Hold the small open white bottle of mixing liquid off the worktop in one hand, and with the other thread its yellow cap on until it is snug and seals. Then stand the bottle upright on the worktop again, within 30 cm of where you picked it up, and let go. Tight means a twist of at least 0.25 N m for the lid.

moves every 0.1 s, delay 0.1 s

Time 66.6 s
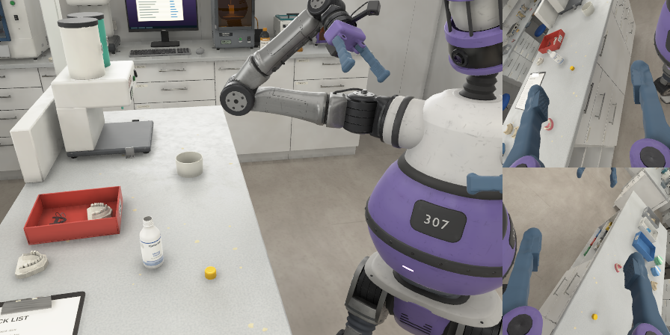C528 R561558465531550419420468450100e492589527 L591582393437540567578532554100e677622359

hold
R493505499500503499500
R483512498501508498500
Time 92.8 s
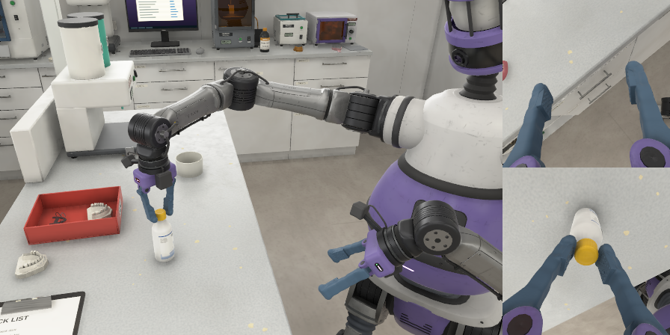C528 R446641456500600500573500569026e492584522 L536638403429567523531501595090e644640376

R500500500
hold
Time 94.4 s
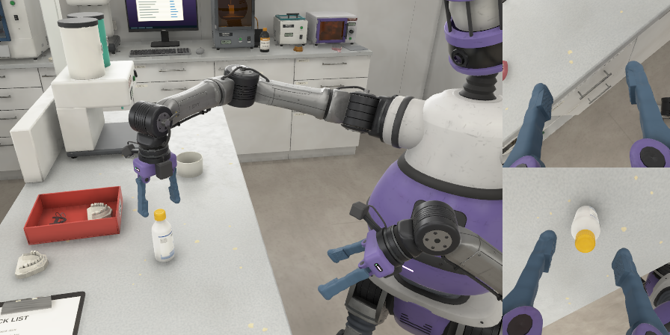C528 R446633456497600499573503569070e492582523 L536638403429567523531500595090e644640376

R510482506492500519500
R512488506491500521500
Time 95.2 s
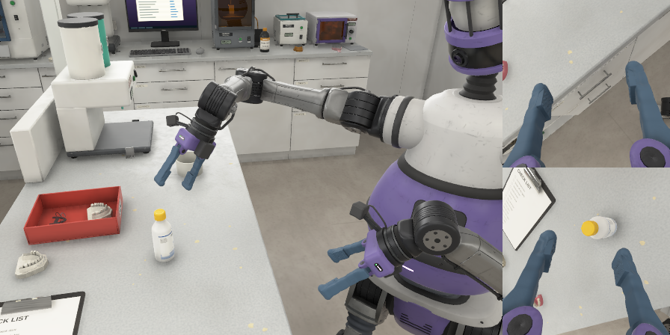C528 R455621460450583477558552562070e499590549 L536638403429567523531500595090e644640376

hold
hold
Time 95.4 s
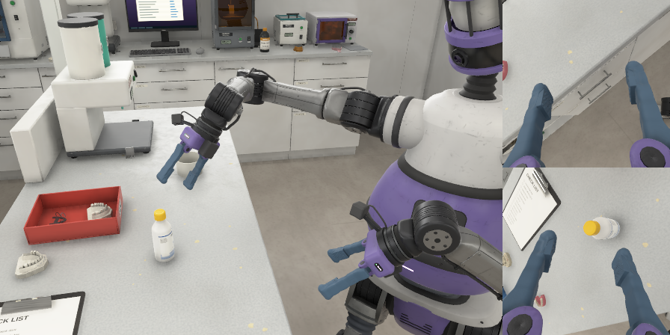C528 R456621460446581476556556561070e500591551 L536638403429567523531500595090e644640376

hold
R500500501
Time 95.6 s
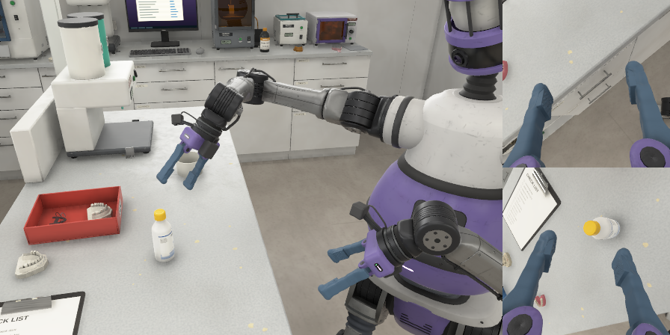C528 R455621460447581476556555561070e500591551 L536638403429567523531500595090e644640376

hold
hold
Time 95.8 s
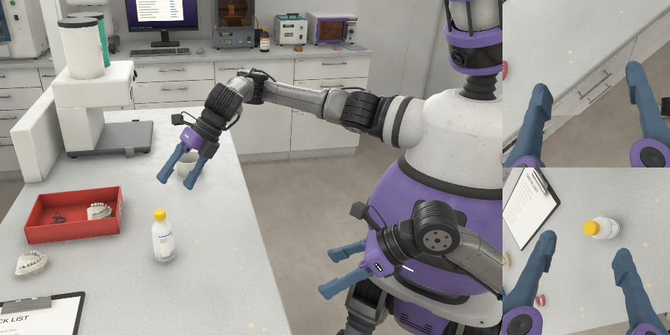C528 R455621460447581476556555562070e500591551 L536638403429567523531501595090e644640376

hold
hold
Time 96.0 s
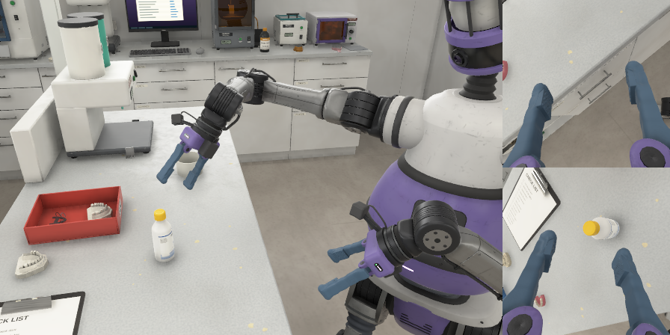C528 R455621460447581476556555562070e500591551 L536638403429567523531501595090e644640376

hold
hold
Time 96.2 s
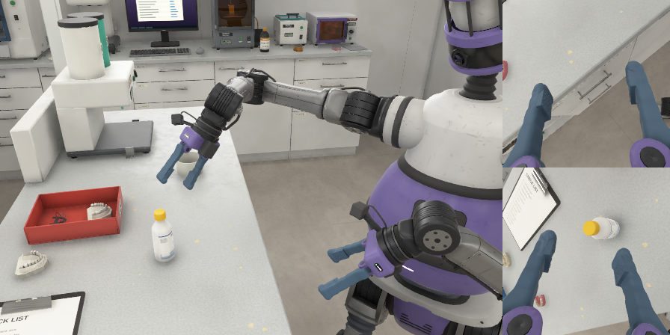C528 R455621460447581476556555562070e500591551 L536638403429567523531501595090e644640376

hold
hold
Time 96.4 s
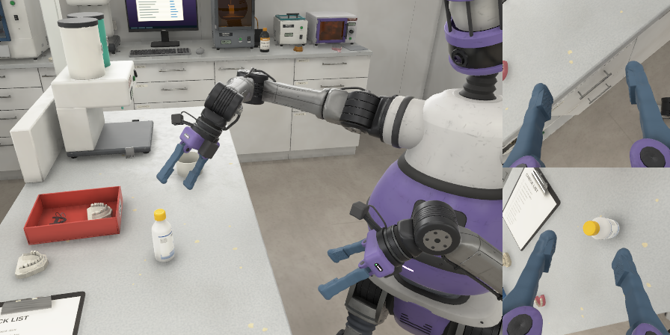C528 R455621460447581476556555562070e500591551 L536638403429567523531501595090e644640376

done
